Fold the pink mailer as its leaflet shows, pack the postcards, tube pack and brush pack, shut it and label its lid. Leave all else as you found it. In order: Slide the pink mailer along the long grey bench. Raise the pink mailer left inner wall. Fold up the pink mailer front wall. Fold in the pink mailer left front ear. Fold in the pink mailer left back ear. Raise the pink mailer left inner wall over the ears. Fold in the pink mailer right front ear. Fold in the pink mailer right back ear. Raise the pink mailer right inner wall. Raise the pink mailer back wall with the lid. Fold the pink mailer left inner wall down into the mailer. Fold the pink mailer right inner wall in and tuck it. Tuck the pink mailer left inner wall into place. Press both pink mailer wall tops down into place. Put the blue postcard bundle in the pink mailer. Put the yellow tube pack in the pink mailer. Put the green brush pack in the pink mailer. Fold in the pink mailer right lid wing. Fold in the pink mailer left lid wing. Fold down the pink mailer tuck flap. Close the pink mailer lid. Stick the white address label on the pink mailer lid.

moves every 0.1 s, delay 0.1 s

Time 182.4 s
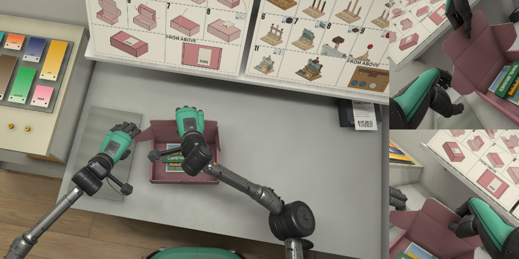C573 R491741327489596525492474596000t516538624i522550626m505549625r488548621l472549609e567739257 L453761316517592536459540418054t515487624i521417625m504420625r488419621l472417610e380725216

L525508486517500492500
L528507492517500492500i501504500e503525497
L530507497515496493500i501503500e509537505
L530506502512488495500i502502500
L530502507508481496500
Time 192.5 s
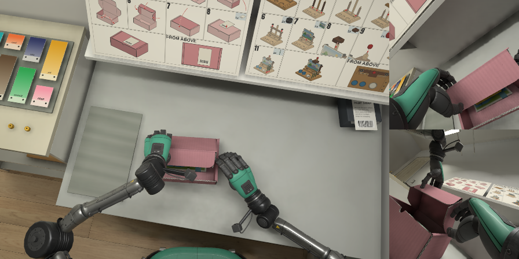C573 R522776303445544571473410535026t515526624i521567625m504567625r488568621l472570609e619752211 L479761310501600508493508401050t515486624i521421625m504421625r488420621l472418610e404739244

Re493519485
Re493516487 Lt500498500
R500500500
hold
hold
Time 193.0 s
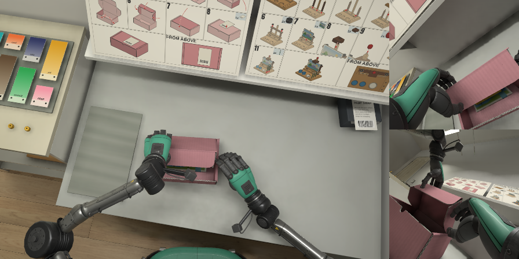C573 R522776302445544571473410535026t515526624i521567625m504567625r488568621l472570609e616760205 L479761310501600508493508401050t515486624i521421625m504421625r488420621l472418610e404739244

hold
Re497505496
Re493513490 Lt499498501
Re489519486
Re488520485
Re487518486
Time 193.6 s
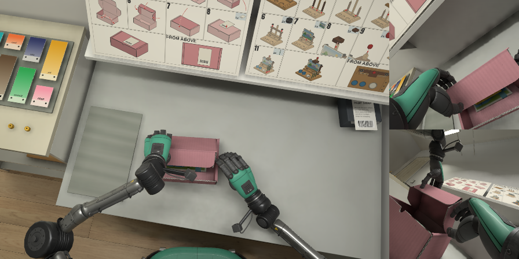C573 R522776303445544571473410535026t515526624i521567625m504567625r488568621l472570609e613764202 L479761310501600507493507401050t515485625i521421625m504421625r488420621l472418610e404739244

Re488515488
Re489513490 Lt499498499
Re492509493
hold
hold
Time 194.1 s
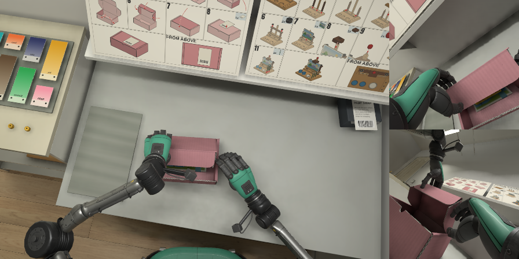C573 R522776303445544571473410535026t515526624i521567625m504567625r488568621l472570609e608771196 L479761310501600507493507401049t515485625i521421625m504421625r488420621l472418610e404739244

hold
R513499499 L499506495506500500500
R528497498e527472500 L499510491511500500500
R543490495499506499500e531467488 L498513488514500499500
R548485493497512499500e520478472 L498514489513500499500
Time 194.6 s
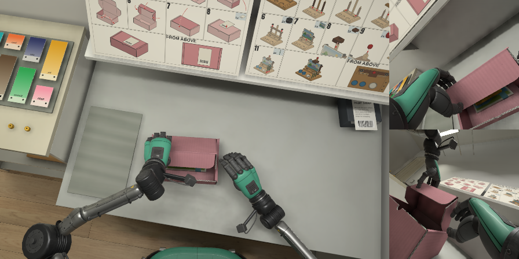C573 R525775302445544571473410535026t515527624i521567625m504567625r488568621l472570609e613766196 L479762309501599513492513401049t515485624i521421625m504421625r488420621l472418610e402741242

R540484493497514499500e506494465 L498511492510500500500t500499500
R530485494497513498500e494507466 L499508496506500500500
R525486495497512498500e492508471 L499506498503500500500
R524487495497511499500 L499506498502500500500i500501500
R531488497497513499500 L499504499502500500500
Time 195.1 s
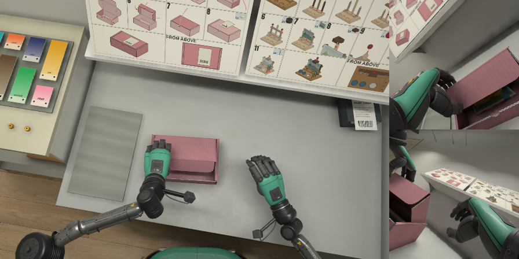C573 R546768299461549578479413544026t515527624i521567625m504567625r488568621l472570609e616762181 L479766305502596529493529405049t515485624i521421625m504421625r488420621l472418610e397743236

R546488501495516498500
R557490507494517498500e523454496 L499502500501500500500
R560495514495515499500e514468496
R561500519496513500500e507482496 L500502501i499501500m500501500
R563502520496511500500e504487498
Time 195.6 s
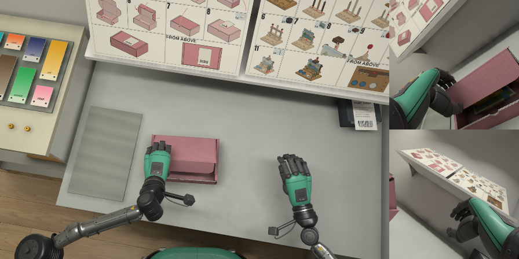C573 R572763301484556581490417555026t515527624i521567625m504567625r488568621l472570609e627743178 L479767305502595532492532406050t515485624i521421625m504421625r488420621l472418610e397744235

R563503520495511500500 Lt499498500
R562503520495511500500 Li500501500
R561502520496511500500e505487508
R562502520496511500500
R562502520496512500500
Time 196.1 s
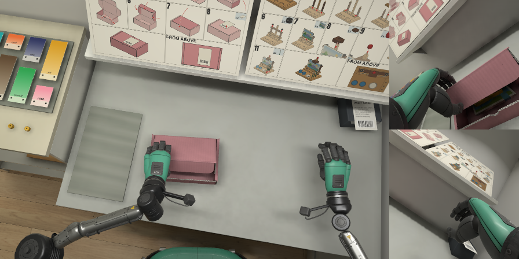C573 R604764311499563578501422563026t515527624i521567625m504567625r488568621l472570609e629738179 L479767305502595532492532406050t515486624i521421625m504421625r488420621l472418610e397744235

R561502521496512500500e506478519
R554503519496510499500
R543502515497508499500
R534501511497506500500e501487514 Li501501499
R531500509498506500500e499502509
